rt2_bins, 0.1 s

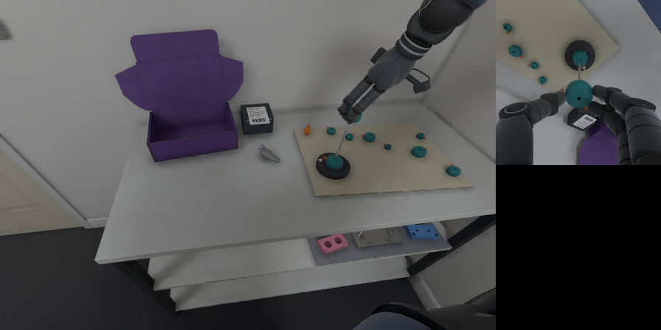R 600 -421 243, 28 16 -95, -49 87 0, 38, tips 0 -31 176, 15 32 178, -15 27 178. Base. Camera 131 -24 594, 67 -14 -73, -21 -98 0

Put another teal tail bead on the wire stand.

0 128 128 123 128 128 128 215 128 128 128 128 128 128 128 128 128 128 128 128
